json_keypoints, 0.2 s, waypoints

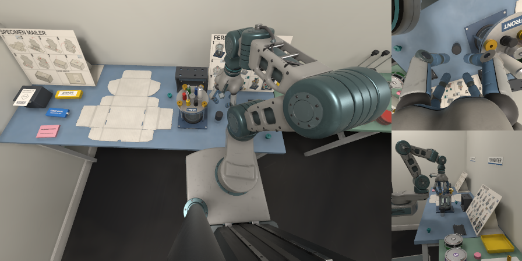R 385 8 213, 0 0 -100, 95 30 0, 50, tips 0 -35 158, 34 0 158, 0 34 158, -35 0 157. Base. Camera -1 160 754, 40 -3 -92, -6 -100 0
{"arm": {"points": [385.3, 7.7, 333.1, 352.1, -2.9, 213.1, 418.5, 18.2, 213.1], "thumb": [0.0, -34.6, 157.7], "index": [34.2, 0.0, 157.6], "middle": [0.0, 34.1, 157.7], "ring": [-34.6, 0.0, 157.4]}, "base": [0.0, 0.0, 0.000]}

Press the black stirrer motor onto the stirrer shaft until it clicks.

{"arm": {"points": [385.3, 6.7, 310.0, 354.1, -9.0, 190.0, 416.5, 22.3, 190.0], "thumb": [0.0, -34.2, 157.9], "index": [34.3, 0.0, 157.6], "middle": [0.0, 34.2, 157.6], "ring": [-34.2, 0.0, 158.0]}}
